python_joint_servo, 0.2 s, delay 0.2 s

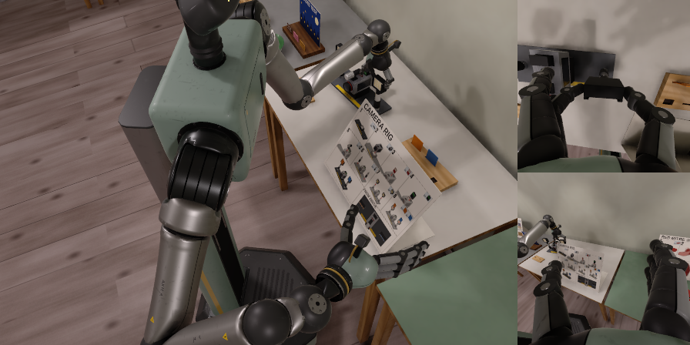R joints -20 43 46 139 -65 21 157, 418 -239 1309, 55 80 -23, 82 -57 0, 126, tips 0 -75 145, 23 74 147, 0 74 147, -23 74 147. L joints 14 13 46 83 -4 -93 85, 450 625 943, 13 12 -99, 63 -78 -1, 56, tips 0 38 144, 23 -78 145, 0 -36 147, -23 -80 145. Torso joints 926. Base. Camera 329 -685 2082, -18 58 -79, 98 16 -11
right.servo_j([-0.349, 0.757, 0.808, 2.431, -1.137, 0.373, 2.745])
right.gripper.move(0.126)
right.move_thumb(0.000, -0.075, 0.145)
right.move_index(0.023, 0.074, 0.147)
right.move_middle(0.000, 0.074, 0.147)
right.move_ring(-0.023, 0.074, 0.147)
left.servo_j([0.250, 0.235, 0.800, 1.453, -0.062, -1.620, 1.484])
left.gripper.move(0.056)
left.move_thumb(0.000, 0.038, 0.144)
left.move_index(0.023, -0.078, 0.145)
left.move_middle(0.000, -0.036, 0.147)
left.move_ring(-0.023, -0.080, 0.145)
torso.move(0.926)
base.move(0.000, 0.000, 0.000)

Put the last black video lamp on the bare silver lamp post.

left.servo_j([0.254, 0.236, 0.800, 1.476, -0.060, -1.648, 1.482])
left.gripper.move(0.075)
left.move_thumb(0.000, 0.047, 0.144)
left.move_index(0.023, -0.094, 0.136)
left.move_middle(0.000, -0.045, 0.146)
left.move_ring(-0.023, -0.095, 0.135)
